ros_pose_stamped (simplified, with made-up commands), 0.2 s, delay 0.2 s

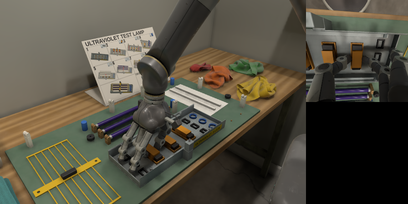R 525 3 43, 0 7 -100, 19 98 7, 29, tips 0 -28 175, 30 100 175, 0 25 178, -30 95 176. Base. Camera 170 484 565, 51 -70 -50, -81 -59 1
pose: {position: {x: 0.5246, y: 0.0031, z: 0.0430}, orientation: {x: -0.096, y: -0.995, z: -0.033, w: 0.001}}
gripper: {position: 0.0294}
thumb: {thumb_x: 0.0000, thumb_y: -0.0281, thumb_z: 0.1750}
index: {index_x: 0.0303, index_y: 0.0998, index_z: 0.1747}
middle: {middle_x: 0.0000, middle_y: 0.0246, middle_z: 0.1778}
ring: {ring_x: -0.0303, ring_y: 0.0955, ring_z: 0.1756}
base: {forward: 0.0000, left: 0.0000, turn_left: 0.000}

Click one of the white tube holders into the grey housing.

pose: {position: {x: 0.5246, y: 0.0030, z: 0.0431}, orientation: {x: -0.096, y: -0.995, z: -0.033, w: 0.001}}
gripper: {position: 0.0335}
thumb: {thumb_x: 0.0000, thumb_y: -0.0294, thumb_z: 0.1749}
index: {index_x: 0.0303, index_y: 0.1192, index_z: 0.1617}
middle: {middle_x: 0.0000, middle_y: 0.0268, middle_z: 0.1778}
ring: {ring_x: -0.0303, ring_y: 0.1174, ring_z: 0.1627}
base: {forward: 0.0002, left: 0.0000, turn_left: 0.000}
